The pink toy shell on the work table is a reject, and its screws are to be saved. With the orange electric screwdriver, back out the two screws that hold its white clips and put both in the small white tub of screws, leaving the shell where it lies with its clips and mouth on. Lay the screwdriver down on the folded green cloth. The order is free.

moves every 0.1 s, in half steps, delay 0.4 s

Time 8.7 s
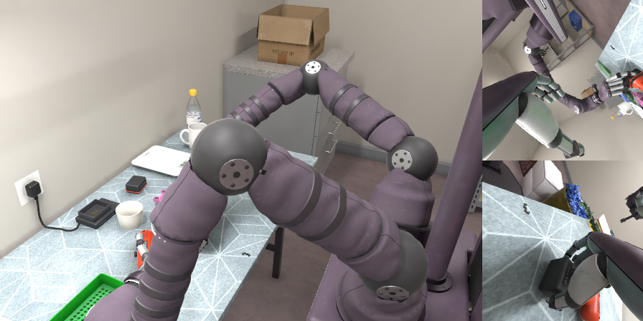C530 R472699487466594493520500402038t515505640i515581640m506535572r491533562l478533557e555593531 L463646423477497597403499477095t515513640i521403641m504403640r488402636l473400621e498565365

Rm500501499r500502499l500502499
hold
hold
R502490500
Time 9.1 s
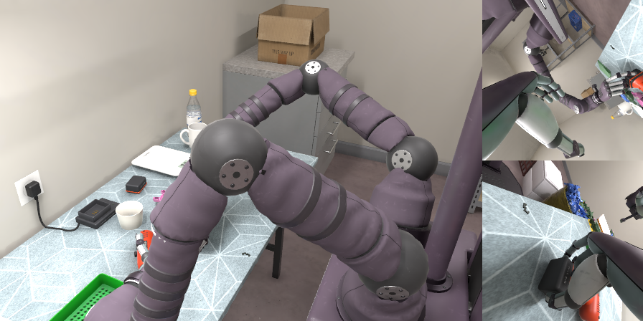C530 R472699487466594493520500402039t516505640i516581640m507536567r491535559l477534553e555593531 L463646423477497597403499477095t515513640i521403641m504403640r488402636l473400621e498565365

R500478498
R496454499
R490432497
R483410496
R477398495
R467392492
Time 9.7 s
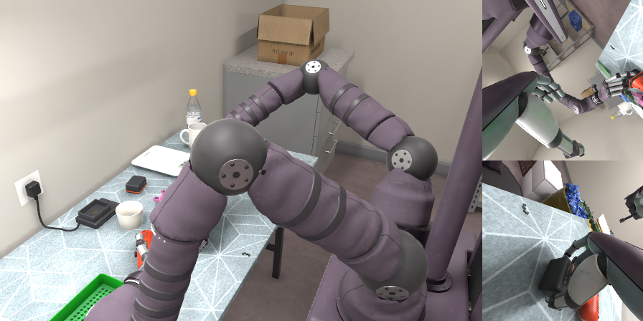C530 R472698487467594493519500402039t516505640i516581640m507537566r491537558l477536552e555592531 L463646423477497597403500477095t515513640i521403641m504403640r488402636l473400621e498565365

R454394490
R442400487
R429408485
R423414484
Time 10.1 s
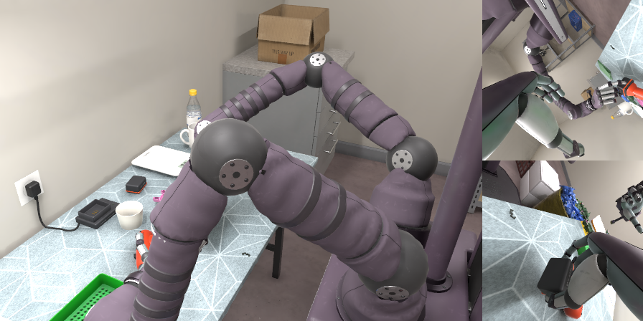C530 R469686486467594494519500402039t516505640i516581640m507537566r491537558l477536552e557587530 L463646423477497597403499477095t515513640i521403641m504403640r488402636l473400621e498565365

R423420484
R431418485
R444412487
R464402491498504502500
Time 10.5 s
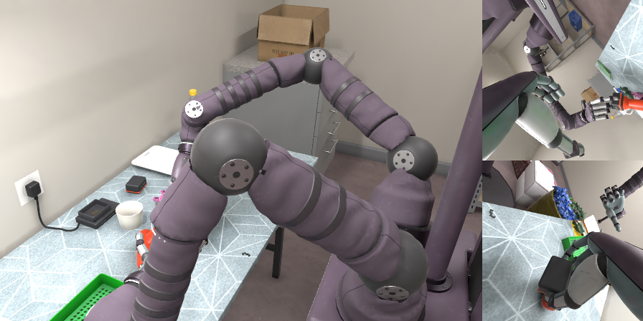C530 R460671484467594494520500402039t517505640i517581640m507537566r491537558l477536552e554583526 L463646423477497597403499477095t515513640i521403641m504403640r488402636l473400621e498565365

R481396494498510500500
R496400497498524500500
R503412496496540497500
R509430495495562495500
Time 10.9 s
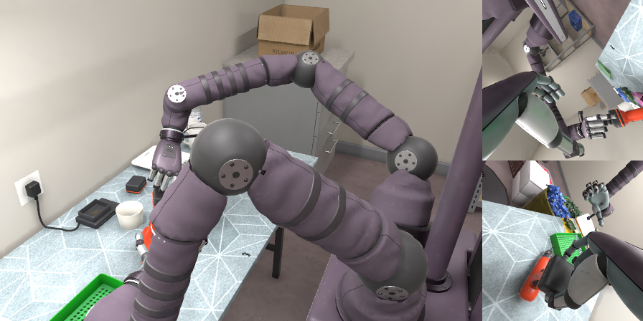C530 R450660482467594494520500402039t517505640i517581640m507537566r491537558l477536552e548583520 L463646423477497597403500477095t515513640i521403641m504403640r488402636l473400621e498565365

R512446496493578493500
R515458494493592491500
R515464494491600491500
R513468494491604491500
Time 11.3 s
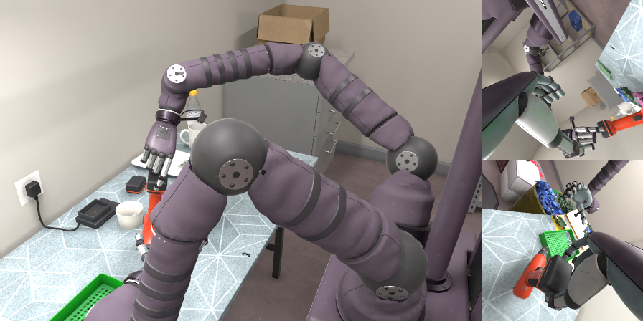C530 R448646481468595498507500400039t516505640i517581640m507537566r491537558l477536552e550577517 L463646423477497597403500477095t515513640i521403641m504403640r488402636l473400621e498565365

R513468494491604491500
R512470496491602493500
R512468496493600493500
R512470498493598495500
